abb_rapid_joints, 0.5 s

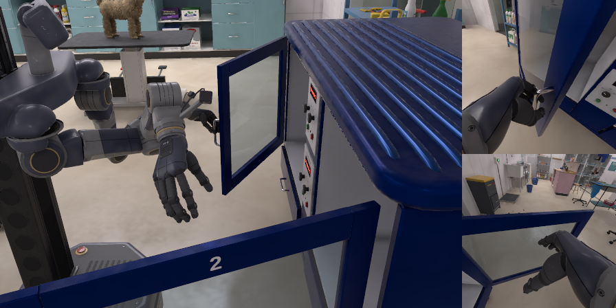R joints -31 84 50 99 -96 -81 47, 484 -409 892, 46 -19 -87, -26 -96 7, 94, tips 15 -9 124, 21 99 126, 4 102 125, -12 102 122, -27 98 105. L joints 86 29 -41 91 43 -63 29, 474 527 621, 56 -37 -74, -55 -84 0, 13, tips 12 -37 123, 21 -61 125, 4 -69 125, -13 -69 122, -28 -64 109. Torso joints 285. Camera 558 -1093 1353, -1 89 -46, 100 0 -2
T_ROB_R: MoveAbsJ [-31.2,84.2,49.9,98.7,-96.4,-81.4,47.3], vmax, fine, tool0;
T_ROB_R: g_MoveTo 94.5;
T_ROB_R: Set_thumb [14.9,-8.9,124.0];
T_ROB_R: Set_index [21.0,98.9,126.3];
T_ROB_R: Set_middle [3.9,102.3,125.4];
T_ROB_R: Set_ring [-12.5,102.3,121.6];
T_ROB_R: Set_little [-27.1,98.2,105.5];
T_ROB_L: MoveAbsJ [85.9,28.6,-40.7,90.8,43.3,-63.1,29.1], vmax, fine, tool0;
T_ROB_L: g_MoveTo 13.1;
T_ROB_L: Set_thumb [12.5,-37.3,122.8];
T_ROB_L: Set_index [21.3,-61.4,124.8];
T_ROB_L: Set_middle [3.5,-69.4,125.4];
T_ROB_L: Set_ring [-12.7,-68.8,121.7];
T_ROB_L: Set_little [-27.8,-63.6,109.3];
Set_torso [284.9];

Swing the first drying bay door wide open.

T_ROB_R: g_MoveTo 94.4;
T_ROB_R: Set_index [21.3,103.0,125.0];
T_ROB_R: Set_middle [4.0,102.0,125.3];
T_ROB_R: Set_ring [-12.5,102.6,121.7];
T_ROB_R: Set_little [-28.1,101.3,104.3];
T_ROB_L: MoveAbsJ [86.5,27.3,-40.9,99.6,29.9,-66.0,36.4], vmax, fine, tool0;
T_ROB_L: g_MoveTo 95.8;
T_ROB_L: Set_thumb [14.9,7.7,124.0];
T_ROB_L: Set_index [21.3,-101.7,125.2];
T_ROB_L: Set_middle [3.7,-103.8,125.3];
T_ROB_L: Set_ring [-12.5,-101.7,121.6];
T_ROB_L: Set_little [-27.6,-100.8,104.7];
